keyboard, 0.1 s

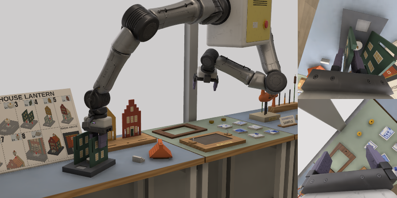R 282 368 2198, -7 88 47, 100 8 -1, 94. L -191 483 1584, 0 100 0, -88 0 48, 24. Base. Camera 582, 0 19 98, 100 0 0

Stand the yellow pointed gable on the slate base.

L> r13 w1
